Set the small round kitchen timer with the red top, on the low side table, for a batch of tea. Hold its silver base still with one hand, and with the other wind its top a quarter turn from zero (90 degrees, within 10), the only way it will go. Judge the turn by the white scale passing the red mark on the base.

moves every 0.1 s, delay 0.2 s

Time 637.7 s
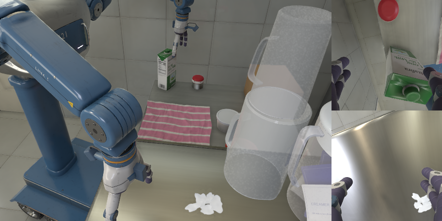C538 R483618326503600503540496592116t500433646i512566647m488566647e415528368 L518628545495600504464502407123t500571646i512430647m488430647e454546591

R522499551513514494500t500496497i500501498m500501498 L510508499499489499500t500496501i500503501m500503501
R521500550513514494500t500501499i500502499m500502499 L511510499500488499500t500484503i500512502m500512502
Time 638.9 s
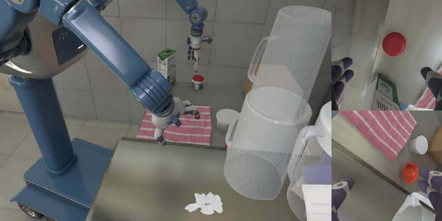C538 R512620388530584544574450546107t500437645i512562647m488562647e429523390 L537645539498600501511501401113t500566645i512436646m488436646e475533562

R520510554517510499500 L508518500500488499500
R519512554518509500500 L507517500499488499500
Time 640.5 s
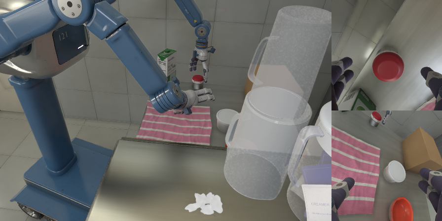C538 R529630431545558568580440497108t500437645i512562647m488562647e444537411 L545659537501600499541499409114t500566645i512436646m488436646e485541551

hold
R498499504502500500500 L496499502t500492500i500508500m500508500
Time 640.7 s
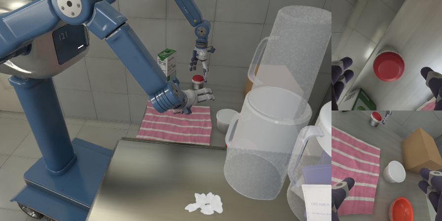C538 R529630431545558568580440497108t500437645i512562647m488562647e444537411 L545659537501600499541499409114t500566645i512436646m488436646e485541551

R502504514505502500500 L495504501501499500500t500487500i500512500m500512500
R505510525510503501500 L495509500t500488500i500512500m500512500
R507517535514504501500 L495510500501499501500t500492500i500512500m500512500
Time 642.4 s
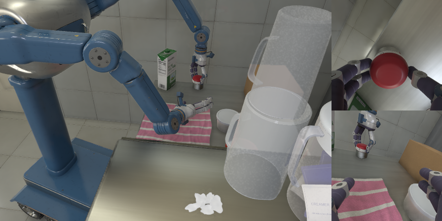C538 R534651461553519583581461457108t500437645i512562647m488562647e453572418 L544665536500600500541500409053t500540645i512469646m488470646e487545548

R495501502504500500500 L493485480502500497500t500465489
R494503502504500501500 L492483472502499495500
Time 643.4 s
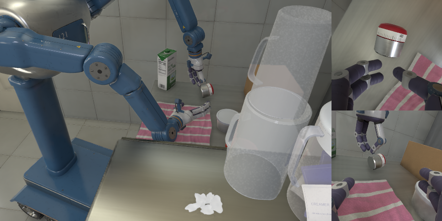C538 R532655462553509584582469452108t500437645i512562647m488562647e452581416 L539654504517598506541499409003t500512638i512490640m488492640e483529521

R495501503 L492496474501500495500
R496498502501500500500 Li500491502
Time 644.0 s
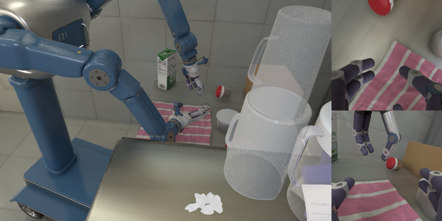C538 R531657462553505584582473450108t500437645i512562647m488562647e451585416 L536651488526596510541498409041t500530646i512472646m488472647e476525501

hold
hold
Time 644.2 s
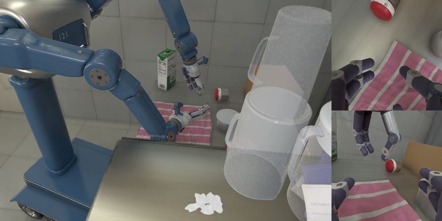C538 R531657462553505584582473450108t500437645i512562647m488562647e451585416 L536651488526596509541498409041t500530646i512472646m488472647e476525501

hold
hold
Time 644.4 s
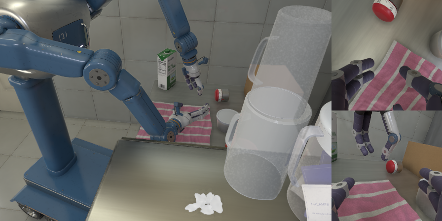C538 R531657462553505584582473450108t500437645i512562647m488562647e451585416 L536651488526596509541498409041t500530646i512472646m488472647e476525501

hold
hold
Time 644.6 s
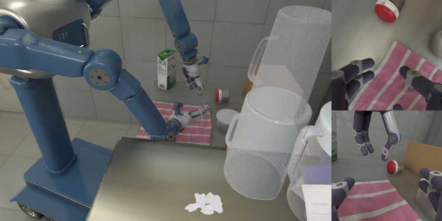C538 R531657462553505584582473450108t500437645i512562647m488562647e451585416 L536651488526596509541498409041t500530646i512472646m488472647e476525501

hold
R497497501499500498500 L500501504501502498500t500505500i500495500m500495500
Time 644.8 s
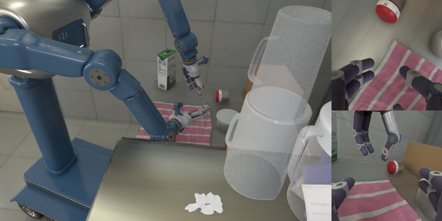C538 R531657462553505584582473450108t500437645i512562647m488562647e451585416 L536651488526596509541498409041t500530646i512472646m488472647e476525501

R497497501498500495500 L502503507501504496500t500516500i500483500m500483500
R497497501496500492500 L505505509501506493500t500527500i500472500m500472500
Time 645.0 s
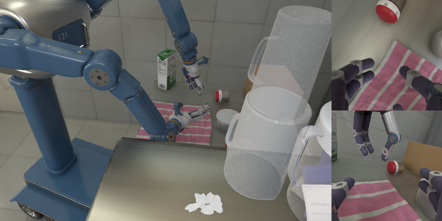C538 R531657462553505584582473450108t500437645i512562647m488562647e451585416 L536651488526596509541498409041t500530646i512472646m488472647e476525501

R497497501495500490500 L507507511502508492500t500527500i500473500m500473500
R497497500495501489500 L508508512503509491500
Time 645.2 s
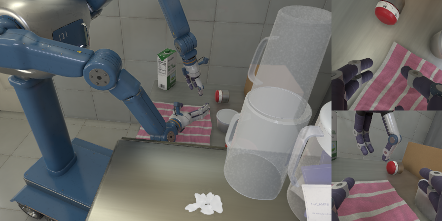C538 R531657462554505584581470450108t500437645i512562647m488562647e451586416 L537652489529595509538497408051t500535646i512466647m488466647e477526501

R497497500495501488500 L508508513503509490500
R497496500494500488500 L508508513503510489500
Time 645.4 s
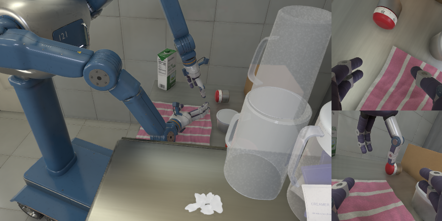C538 R531657462554505584580464451108t500437645i512562647m488562647e451586416 L539652490533594508535496406080t500549646i512452647m488452647e478527503

R498496500493500487500 L509508513503511488500
R498496500493501486500 L511509513504511487500i500499500
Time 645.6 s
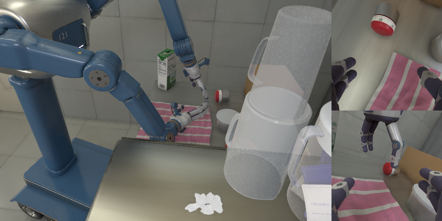C538 R532657462555503583575454452108t500437645i512562647m488562647e451586416 L543654492540591508527497404103t500561646i512440647m488440647e480528504

R497497500493501486500 L514509513504511486500m500499500
R498496499493501486500 L515508512504511486500
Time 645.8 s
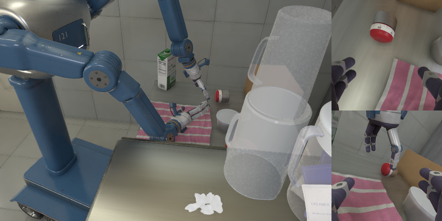C538 R532656461555502583570445455108t500437645i512562647m488562647e451587415 L545656494548588507519497402104t500562646i512440647m488440647e481530507

R498496500492501485500 L515509511505511487500
R498496500492502485500 L515509510506510487500
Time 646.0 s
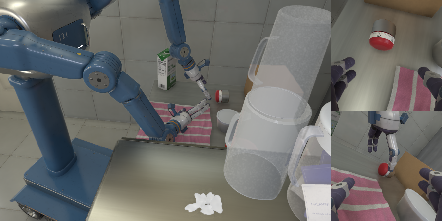C538 R532656461556501583565438456108t500437645i512562647m488562647e451587415 L548657496554584505513498401105t500562646i512439647m488440647e484533509

R497496500493502486500 L515509510506509487500
R497497500493501487500 L515509509506509487500
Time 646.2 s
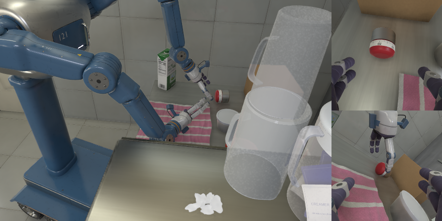C538 R532656460557499582556427461108t500437645i512562647m488562647e451588415 L553659499564577503503501400106t500562646i512439647m488439647e486537512

R497497500494501489500 L513509507505508489500
R497497500495501491500 L510507505505506491500
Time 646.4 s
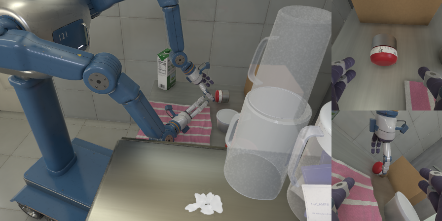C538 R533656460558498581549421463108t500437645i512562647m488562647e451588415 L555661500569572502498504400106t500562646i512439647m488439647e489542513

R497496500496501492500 L507505504504504493500
R497496501497501495500 L504502503502503495500
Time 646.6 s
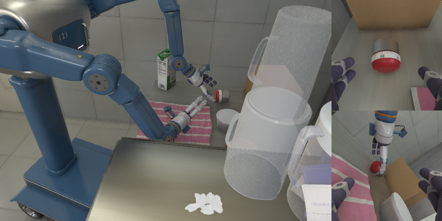C538 R533656460558497581542415467108t500437645i512562647m488562647e451589415 L559663502575566500492509401106t500562646i512439647m488439647e491547515

hold
hold
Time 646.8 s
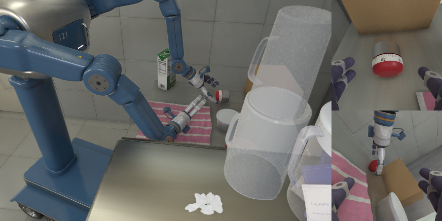C538 R533656459559496581535411470108t500437645i512562647m488562647e451589415 L562664502579561499488514402106t500562646i512439647m488439647e492550515

hold
hold
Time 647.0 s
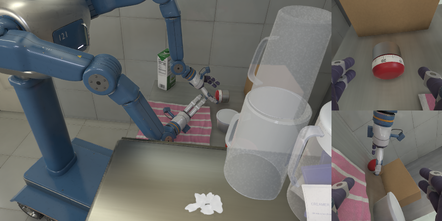C538 R533656459559496580533410471108t500437645i512562647m488562647e451589415 L562665503581559498487514402106t500562646i512439647m488439647e492551515

L502504500501497495500t500489500i500510500m500510500
L504508499501494491500t500488500i500512500m500511500
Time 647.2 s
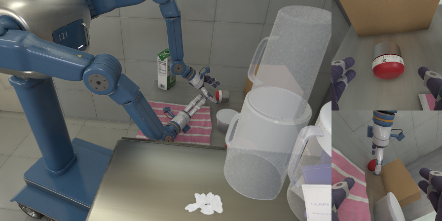C538 R533656459559496580533410471108t500437645i512562647m488562647e451589415 L562665503581559498487514402106t500562646i512439647m488439647e492551515

L503510499501492490500i500511500m500511500
L504508499500493491500t500495500i500511500m500511500
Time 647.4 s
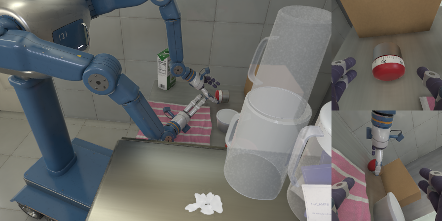C538 R533656460559496580533410471108t500437645i512562647m488562647e451589415 L563665503582557499489515402102t500560646i512441647m488441647e492553514

L504507500500496493500t500496500i500512500m500511500
L504505501t500496500i500512500m500511500
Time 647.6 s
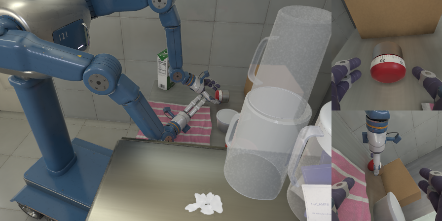C538 R533656459559496580533410471108t500437645i512562647m488562647e451589415 L564668502586550506497516401083t500551646i512451647m488450647e492558509

Lt500493500i500512500m500512500
L500500501t500492500i500511500m500512500
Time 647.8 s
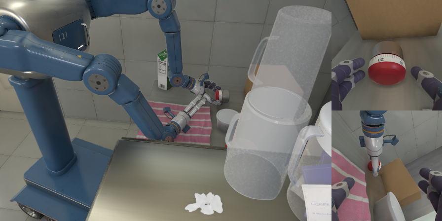C538 R533656459559496580533410471108t500437645i512562647m488562647e451589415 L565669502588547507499516401077t500550646i512456647m488455647e492562506

Lt500491500i500505500m500505500
Lt500489500i500498500m500505500
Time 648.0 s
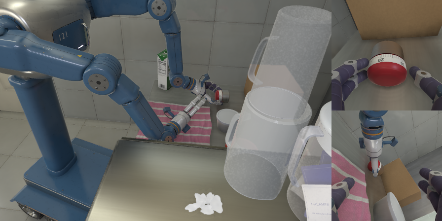C538 R533656460559496580533410471108t500437645i512562647m488562647e451589415 L566670502589546507500516401064t500545646i512464647m488464647e492563506

Lt500495499i500506499m500505499
Lt500483496i500518496m500516496
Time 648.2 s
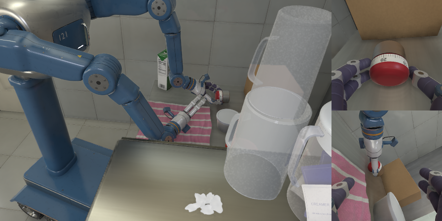C538 R533656459559496580533410471108t500437645i512562647m488562647e451589415 L566670502589546507500516401057t500541646i512466647m488467647e492563506

Lt500471492i500529492m500526492
Lt500467490i500529491m500527492
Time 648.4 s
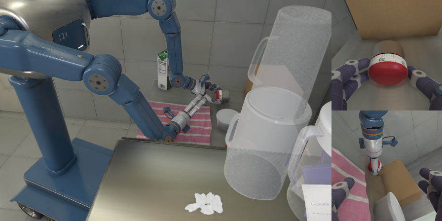C538 R533656459559496580533410471108t500437645i512562647m488562647e451589415 L566670502588546507500516401056t500540646i512466647m488467647e492563506

L498498501t500464489i500530491m500528491
L496495500
